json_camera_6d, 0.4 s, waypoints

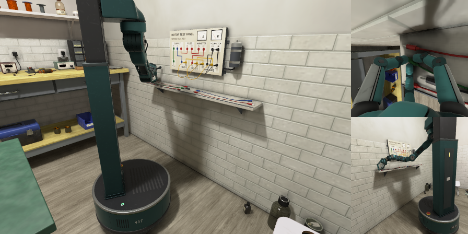R -226 -358 1746, -9 52 85, 11 85 -51, 14, tips 0 -12 149, 15 9 151, -14 8 151. Base. Camera 1133, 1 -93 -37
{"arm": {"position": [-0.226, -0.358, 1.746], "rotation": [0.989, -0.046, 0.137, 0.111, 0.853, -0.510], "gripper": 0.014, "thumb": [0.000, -0.012, 0.149], "index": [0.015, 0.009, 0.151], "middle": [-0.014, 0.008, 0.151]}, "base": [0.000, 0.000, 0.000]}

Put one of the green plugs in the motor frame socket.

{"arm": {"position": [-0.224, -0.358, 1.739], "rotation": [0.978, -0.072, 0.194, 0.133, 0.939, -0.317], "gripper": 0.017, "thumb": [0.000, -0.015, 0.151], "index": [0.016, 0.009, 0.152], "middle": [-0.015, 0.009, 0.152]}, "base": [0.000, 0.000, 0.000]}
